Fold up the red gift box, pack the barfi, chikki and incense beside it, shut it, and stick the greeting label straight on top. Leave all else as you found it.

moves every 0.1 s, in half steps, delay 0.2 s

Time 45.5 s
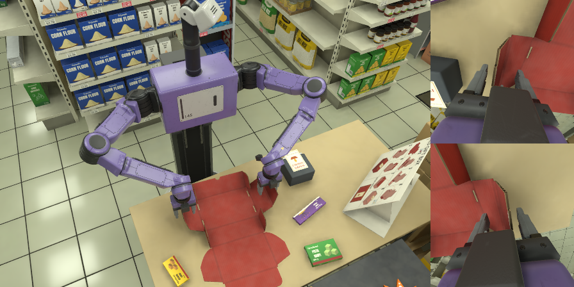C550 R456822431500600500404500471062e384726445 L548821458500600501404500471062e593728518

R525478406518500505500e556504478 L530478406518500505500e461506436
R532478400521500507497e568510475 L529476396520500505496e451514429
R540476406520500505500e580518473 L519476397520500505500
R553476416520500505500e599520474 L501476402520500505500
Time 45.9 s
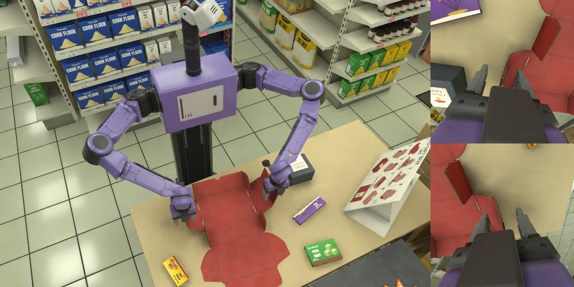C550 R458819420498600508404500471058e388725443 L552819448497600508404500471062e589728513

R573480442520500505500e612524479 L471480411518500505500
R594486463518500505500e629528484 L442486419518500505500
R606490478518500505500e636536495 L422490424518500505500
R603498488516500506500 L419498434518500505500
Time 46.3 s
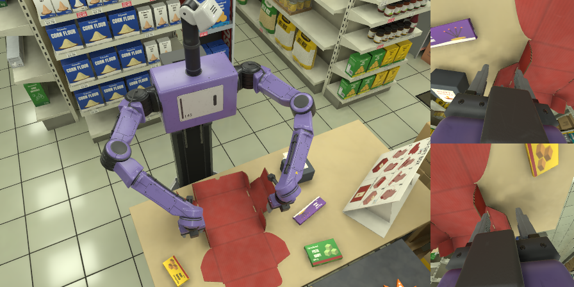C550 R468815406494598521404500471058e404729439 L552815431494598521404500471058e577732498

R563528503511500503500 L445528468511500503497
R517566516505500503490 L476566503
R487602529 L496602530
R483614534e490552503 L496614538500500500493e512552513
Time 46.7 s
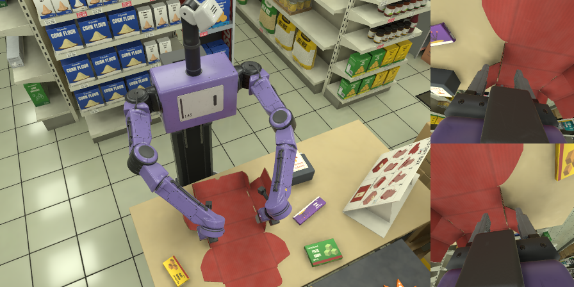C550 R483818405491595530404500471056e427737439 L540818422491595530404500472055e556741485

R489586526 L496586528
R493546512 L498546515
hold
R498502501499500498480 L501502502498500501480
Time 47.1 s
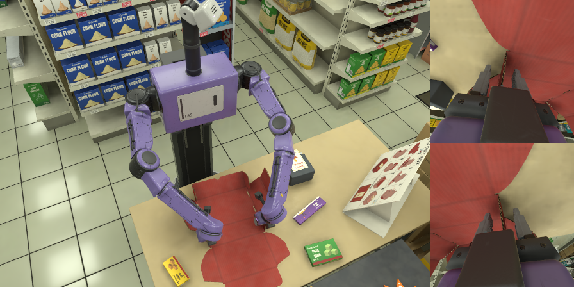C550 R481833410490595530404500471048e426743439 L539833427491595531404500472048e557747486

hold
R500500500
hold
hold
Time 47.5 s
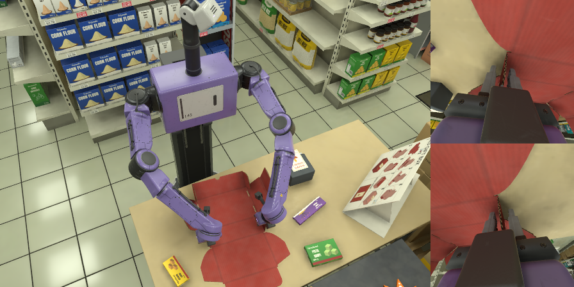C550 R480834410491595530404500471028e426744439 L539834427491595530404500472028e558748487

R500500500500500500472 L498500501500500500472
hold
hold
hold
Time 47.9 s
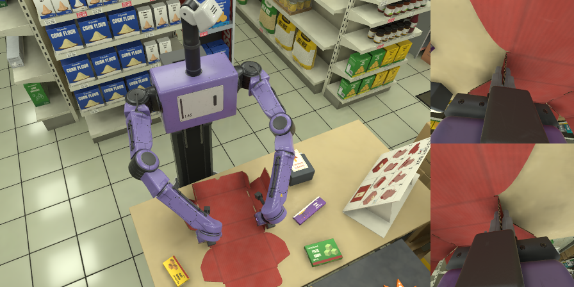C550 R481834410492595530404501471007e426744439 L539834427491595530404499472007e558748487

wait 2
R497496503483502499500 L502496501486500494500
R495492505467502493500 L501492504470500490500
R494490508456502490500 L500490508456500485500
R494490510453500486500e438440495 L501490512454500486500
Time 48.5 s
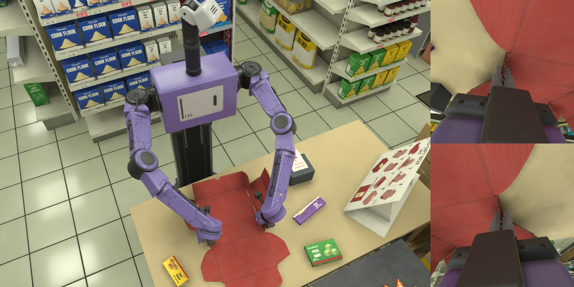C550 R481834410492596526404500472007e425743439 L539834427492596526404500472007e559747487

R494490510453500486500e444446499 L501492512454500486500
R494492510453500486500e457450502 L499492513453500486500e550450536
R495494512453500486500e470452504 L499494513453500486500e540456532
R495494512453500488500e483456505 L500496515452500484500e531462529
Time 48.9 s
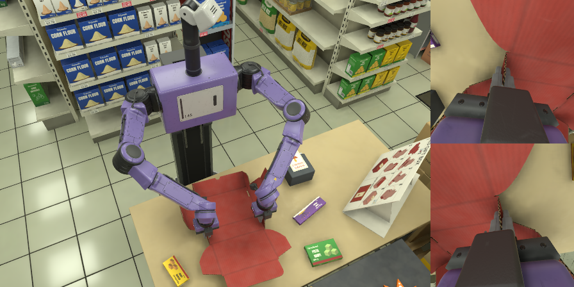C550 R480831412501600499404500472007e414733438 L538831429500600499404500472007e571736493

R494496514453500488500e489464505 L500498515454500486500
R494498514457500489513e495476504 L498498515457500487500
R494496510484500496500 L499502511468500490500
R495496505514500504500 L500504506
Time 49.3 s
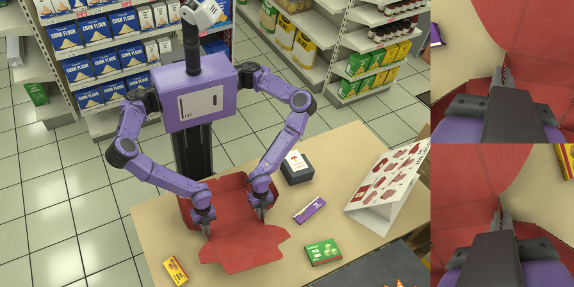C550 R479829414509595471404500472007e410725438 L538829431508595471404500472007e577728498

R497498503537500512500
R498498507546502514500e506510498
R497498511547502514500
R498500515547502514500
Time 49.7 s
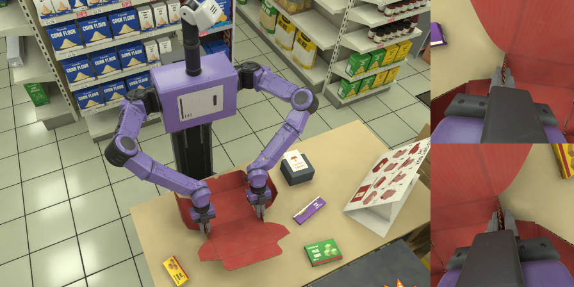C550 R479829415507597476404499471020e410723439 L537829432510592462404499472007e578727500

R499500513547500514500
R499500513549500513500
R499498513547500512500e530544496
R497498513547500512500e532550497
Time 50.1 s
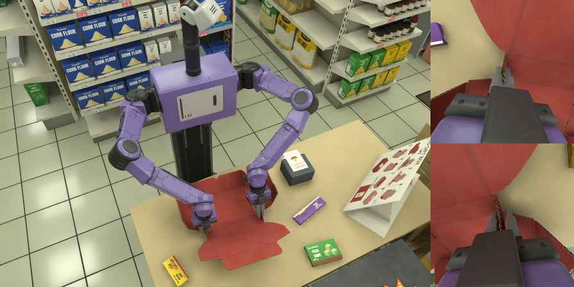C550 R478829417498600504404499472020e412727438 L537829432511592462404499472007e578727500

R497498513545500512500
R499496513543500513500
R500498508531500508500
hold
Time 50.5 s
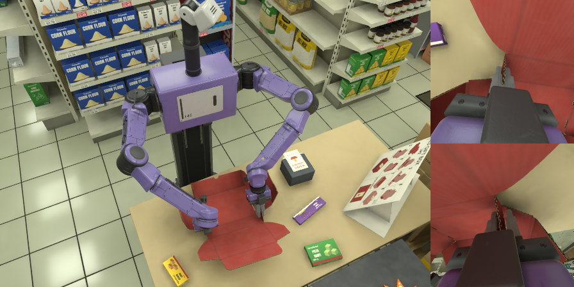C550 R477828419490594534404500472020e420736438 L537829432511592462404499472007e579727500

R501500502
R501500502501500502480
hold
R501500498
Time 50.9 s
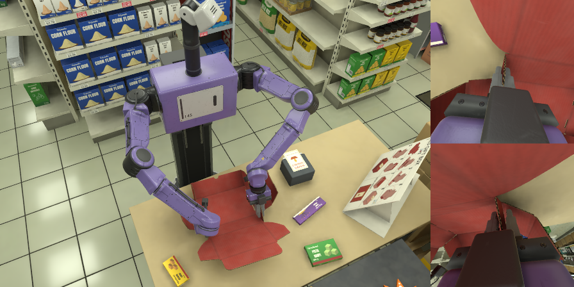C550 R477828420489591541404501472020e422739438 L537829432511592462404499472007e579727500

R501500498500500500500
L504506501499500498520
hold
hold
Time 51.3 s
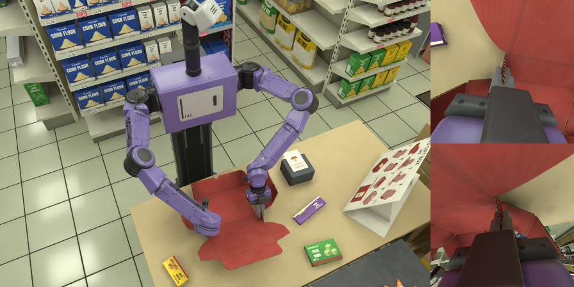C550 R478828420488591541404500471007e423739438 L537829432511592462404499472007e579727500

L499500498
R500502500495502497500 L499494502499500498503
R497504505482502495500 L495470512
R496508509466502491500 L493442525500500500504
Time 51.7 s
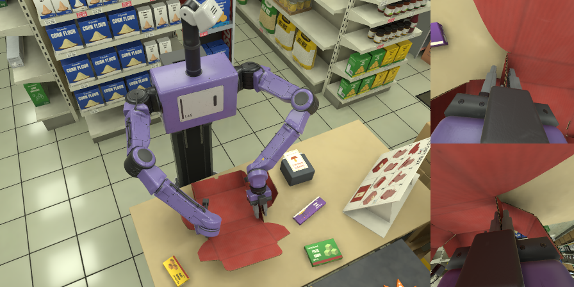C550 R478828420487590541404500471007e423739438 L538830432511592462404500472030e578727500

R496512514457500487500e443452497 L491420534
R494514516453500486500e442458500 L489418541502500501512
R495518518453498486500e453458503 L483436557513508503500
R494520516454498486500e470458504 L478460575526514503511
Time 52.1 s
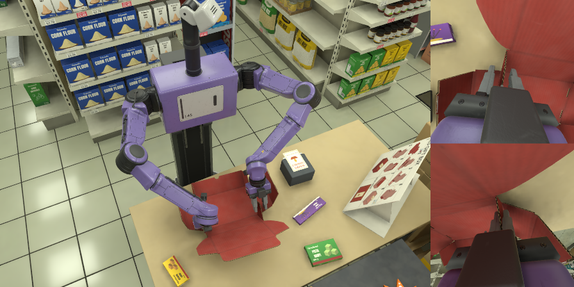C550 R477828421494598520404499472007e415731438 L536818437511592461404500472046e581719504

R494524516456498485500e483464505 L476476590535520505500
R495526518457500487500e491472505 L475482596539522506511
R495530518459500489500 L475482596541524507500
R495534518462500490500 L475484594541524505500e510488520
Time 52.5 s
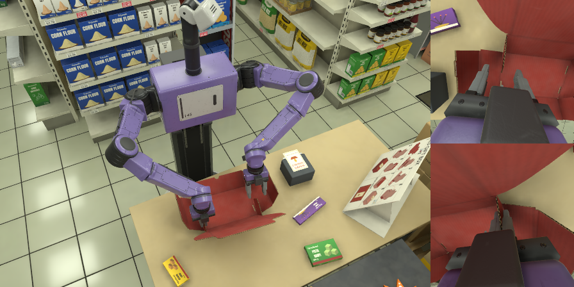C550 R477829423502600493404500472007e410724439 L533812450507596473402502480067e583714508

R493540521475498493500 L475492588537530504500
R493544521 L478502577530540504500
R494540516 L486506547521572502500e512518507
L493506521513604501500e516530506
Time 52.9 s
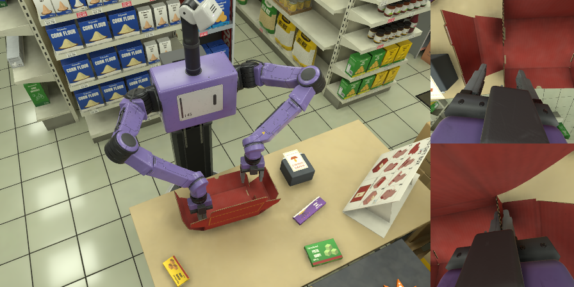C550 R476831426508595470404500472008e411721439 L529809466502600494400502496068e585712512

R500526500 L499504504506626500500e516532506
L501504498502634499500
R501518496 L503502495502638499500e512528505
R501514496 L503502495502632499500
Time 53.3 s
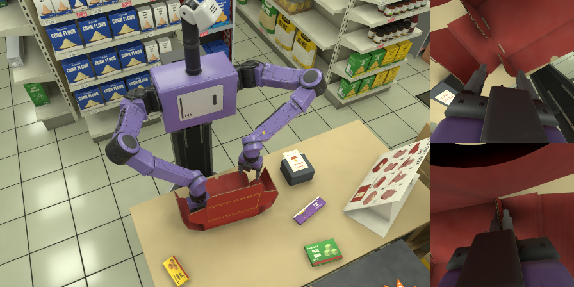C550 R475833428509595470404500472007e411722439 L527810471500600500416500554068e587715514

L502502493502592499500
R501514496 L501502496500548500500
hold
hold
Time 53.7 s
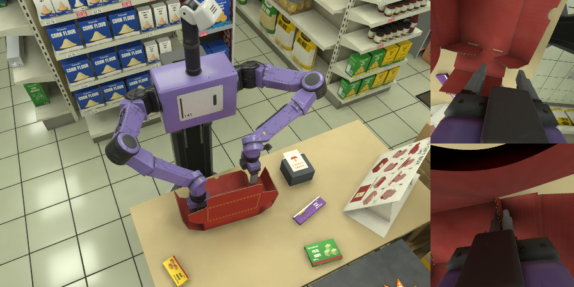C550 R475833428508595471404500472007e411721439 L527810471501600500469500595068e589719514

hold
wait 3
L502502493
hold
L502504493
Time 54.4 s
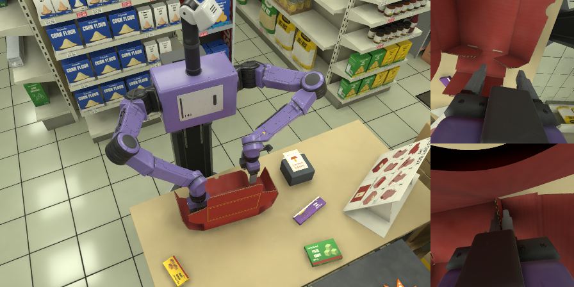C550 R475833428508595471404500472007e411721439 L527810471501600500472501596068e589720514

hold
hold
hold
L502522499
L500542500e499526490
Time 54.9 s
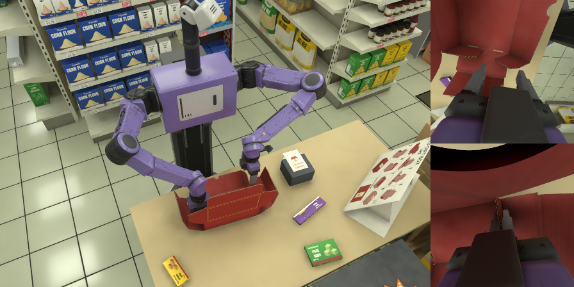C550 R475833428508595471404500472007e411721439 L527810470501600500472500596068e589720514

L501546496
L503532487
L507514473
L512510461
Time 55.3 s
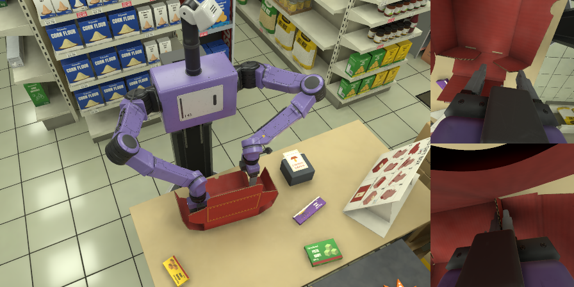C550 R475833428508595471404500472007e411721439 L527816471501600500472500596068e589723513

L517512451
L518514447
L518518447
L518522447e494520485
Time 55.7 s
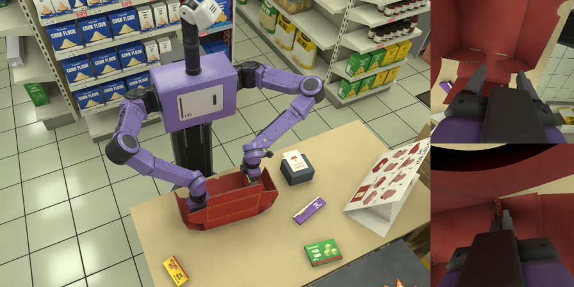C550 R475833428509595471404500472007e411722439 L529816465500600501472499596068e587723510

L517526449
L516528454498500501489
L510524470
R501514496504500501520 L504514486
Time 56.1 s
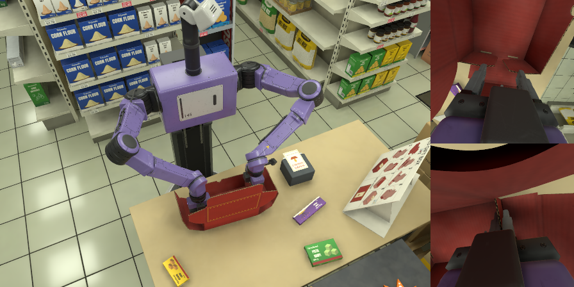C550 R475833428509595471404500472007e411721439 L531818457500600501472499596067e586726508

hold
hold
hold
R501498498500500500503
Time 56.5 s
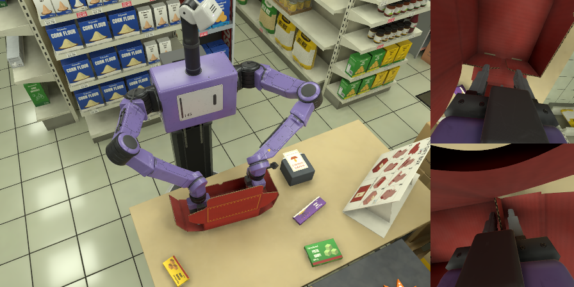C550 R475834428508596472404500472027e412722439 L532819455500600500472500596056e585727507

R500472506
R496442516500500500505 L504514499
R494420523
R490412524e462438521
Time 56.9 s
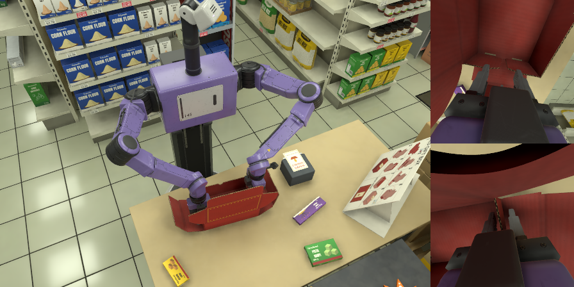C550 R475833428508596472404500472030e411721439 L532819454500600499472501596056e585727507

R478404517507498496500e427444529
R464394512514498490504e389452540
R450388508519498486500e365462553
R443392506520498484503e356480564
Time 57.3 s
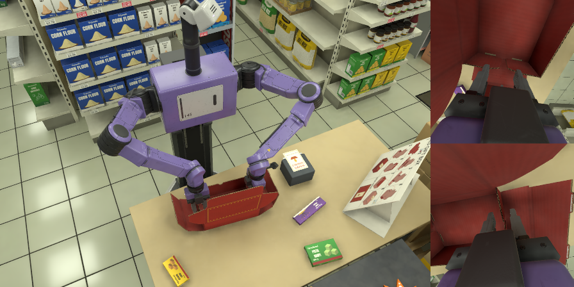C550 R472816433510596473404502472039e399709444 L532819454500600499472501596056e586727507

R426420496522496483500e349514570
R408452484524496483500e347550577
R393484474524496483500e356582580
R385504468522498483505e374600585
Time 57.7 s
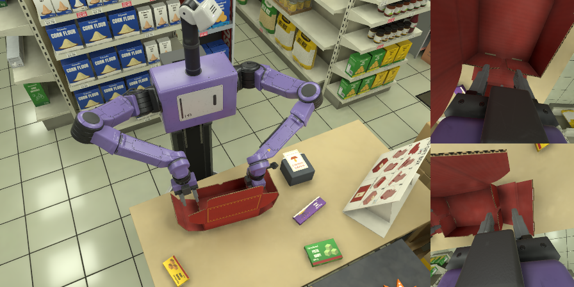C550 R463800434519597483405513471042e380707452 L532819454500600499472501596056e586727507

R382516465521498486500
R389524467521498486500
R425556478
R468590488
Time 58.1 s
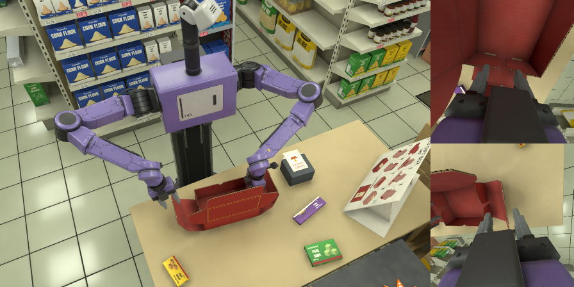C550 R444798429529596496408527472047e356722467 L532819454500600499472501596056e586727508

R508616500
R528618504 L504514499502500499500
R526584505500500500500
R515546502
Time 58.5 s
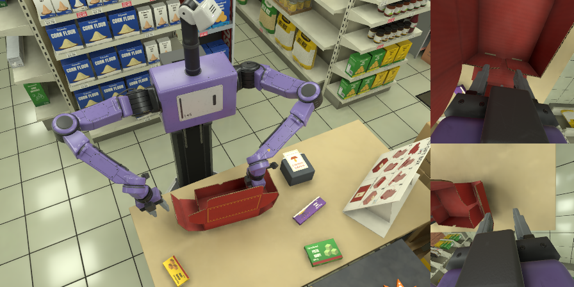C550 R435810427533594502409532473047e353728470 L532819454500600499472501596056e586727507

hold
hold
hold
hold
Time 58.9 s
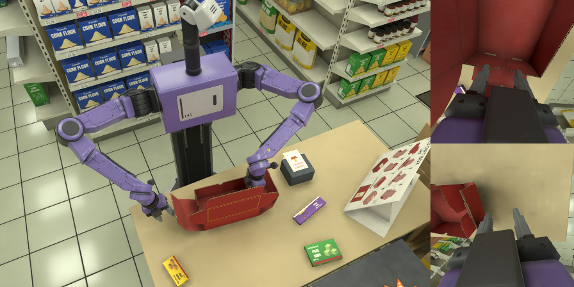C550 R438821428533594502409533473047e359726463 L532819454500600499472501596056e585727507

hold
R503502495
R502502493
hold
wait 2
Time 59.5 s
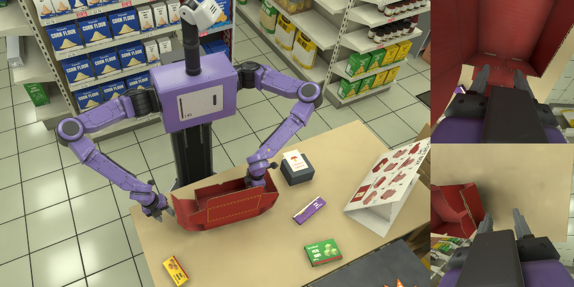C550 R439821427533594502409533473047e359726463 L532819454500600499472501596056e585727507

R526494505503500495500
R552484514504500491500e515496485
R572478521505500488500e523492477
R577476522504500486506
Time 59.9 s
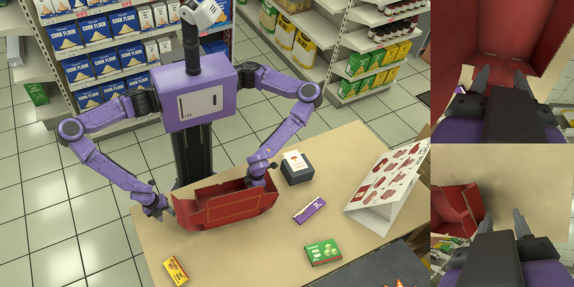C550 R440821428535594503410534474047e359726462 L532819454500600499472501596056e585727507

R586476524506500484500
R597478527505500480500
R606490528503500481500
R608504528498502484500e567486452
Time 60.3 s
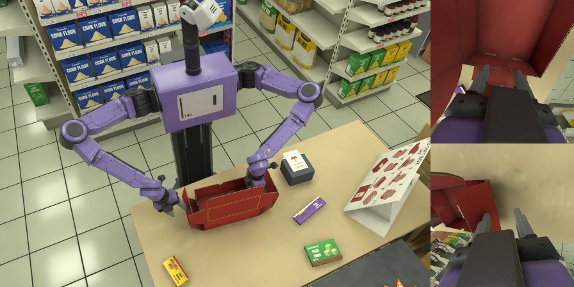C550 R456816433544590505414543475052e366723457 L532819454500600499472501596056e585727507

R594516523488508495500e587468448
R577520522476510505492e601460453
R550522515471510516500
R529526508467510524495
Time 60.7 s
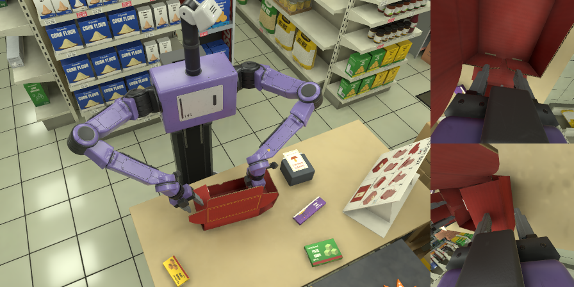C550 R471817437548588501415547476053e375721450 L532819454500600499472501596056e585727507

R512528499467510530500
R505530495465508531500
R500534492464506533500
R502536491463504531497
